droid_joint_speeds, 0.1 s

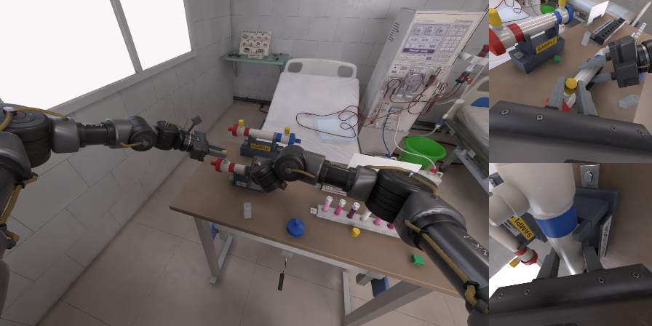R joints 74 8 -85 85 -46 -51 51, 662 54 62, 71 29 -65, -70 13 -70, 37. L joints 96 40 -122 83 -2 26 -97, 675 162 136, 31 -81 -49, -94 -35 -2, 20. Torso joints 752. Base. Camera 132 10 576, 74 10 -66, 13 -99 0

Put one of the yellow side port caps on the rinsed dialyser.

[0.00, 0.01, 0.00, 0.00, 0.01, 0.00, 0.00, 1.00, -0.07, -0.04, 0.01, -0.07, 0.03, 0.01, -0.03, 1.00, 0.000, 0.000, 0.000, 0.00]
